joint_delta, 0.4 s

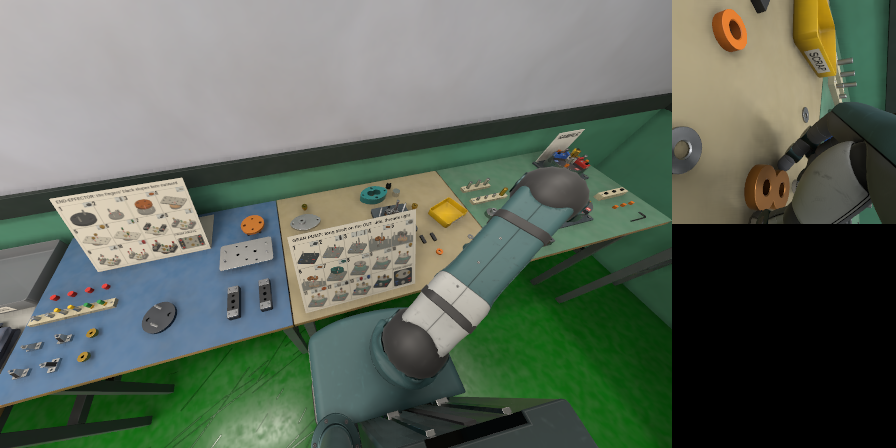R joints 60 51 121 -40 -47, 311 -462 14, -22 -50 -84, 91 -41 0, 28, tips 15 17 125, 15 76 126, 6 43 75. Torso joints 694. Base. Camera 13 158 818, 59 -12 -80, -20 -98 0

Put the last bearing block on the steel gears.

R500500500500500475t502517497i502482497m500500496 B500500500
